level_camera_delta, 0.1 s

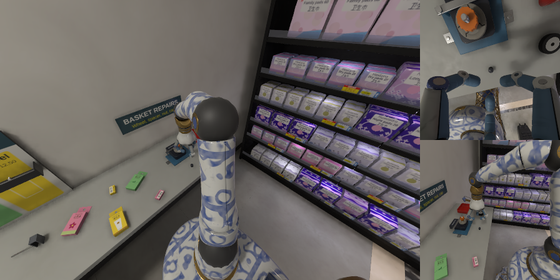R -114 545 520, 0 100 1, 100 0 -2, 38, tips 0 -27 133, 23 14 133, -23 14 132. Base. Camera 651, 0 66 75, 100 0 0

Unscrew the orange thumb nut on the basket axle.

R483488516500517500499t500500500i500500500m499500500 B500500500
